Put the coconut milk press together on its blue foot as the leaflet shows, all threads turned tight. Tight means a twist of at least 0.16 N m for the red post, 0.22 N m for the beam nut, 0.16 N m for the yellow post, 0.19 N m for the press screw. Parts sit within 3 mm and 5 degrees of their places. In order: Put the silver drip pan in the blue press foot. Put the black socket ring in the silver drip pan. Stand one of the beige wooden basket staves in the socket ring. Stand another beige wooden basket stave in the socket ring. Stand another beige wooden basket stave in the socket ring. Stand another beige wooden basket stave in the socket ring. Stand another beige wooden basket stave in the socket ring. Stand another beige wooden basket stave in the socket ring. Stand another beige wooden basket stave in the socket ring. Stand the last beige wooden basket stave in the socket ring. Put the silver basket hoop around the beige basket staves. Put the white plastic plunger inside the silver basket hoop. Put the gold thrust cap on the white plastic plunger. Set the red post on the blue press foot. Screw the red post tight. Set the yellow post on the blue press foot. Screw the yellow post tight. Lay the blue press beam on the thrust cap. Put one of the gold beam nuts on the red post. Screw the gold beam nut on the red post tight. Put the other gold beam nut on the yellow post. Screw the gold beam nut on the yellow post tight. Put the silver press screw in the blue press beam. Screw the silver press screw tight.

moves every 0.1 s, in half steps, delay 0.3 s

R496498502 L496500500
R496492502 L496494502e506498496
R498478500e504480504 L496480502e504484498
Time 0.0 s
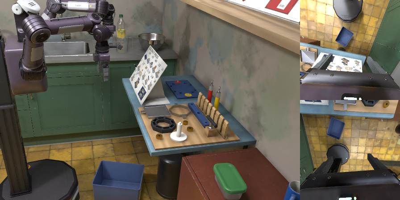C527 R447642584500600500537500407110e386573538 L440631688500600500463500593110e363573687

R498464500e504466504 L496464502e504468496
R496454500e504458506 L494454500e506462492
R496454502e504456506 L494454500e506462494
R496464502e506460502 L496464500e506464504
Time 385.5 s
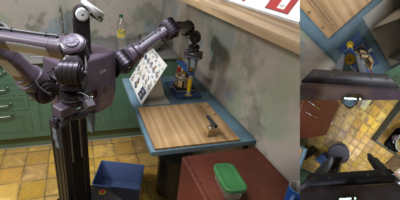C527 R450629428500600500436500423110e380560459 L575663676500600500418500557033e529583616

L494498498500586500500
L497498497500542500500
hold
hold
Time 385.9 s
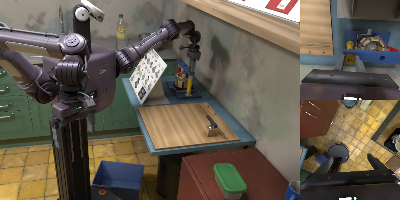C527 R450629428500600500436500423110e379560459 L575663676500600500488500599033e530585616

L496498498500498500512
hold
hold
hold
hold
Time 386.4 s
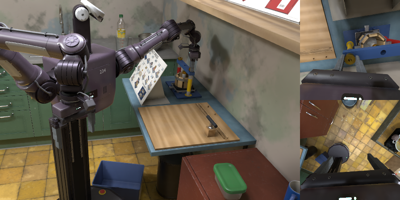C527 R450629428500600500436500423110e379560459 L575663676500600500499500600033e530585616

hold
L496498500500492500500
L496498500500452500500
L498498499500408500500e482474501
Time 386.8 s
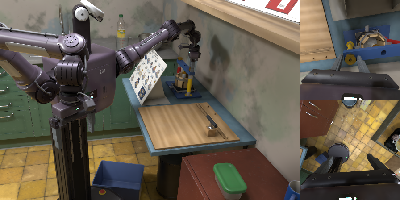C527 R449629428500600500436500423110e379560459 L575663676500600500498500600045e530585616

L498496499501390498500
L496496498501388498500
L496498498500388500500
L496498500498386499500
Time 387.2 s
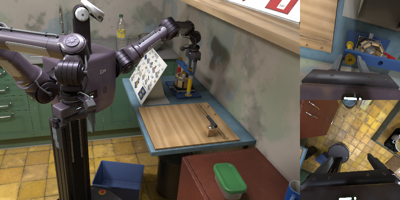C527 R450629428500600500436500423110e379560459 L576663676500600500452500588045e528583616

L497498501498386499500
L497498501500388500500
L498498499500388500500e477478503
L496496498500388500500
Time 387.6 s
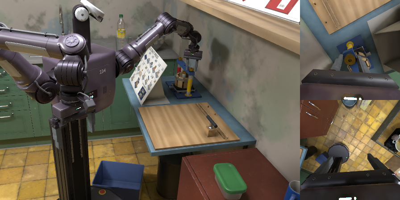C527 R450629428500600500436500423110e380560459 L575663676500600500402500520045e524577616

L496496498500388500500
L497498501500388500500
L497498501500388500500e492496503
L497498501502388501500e501500498
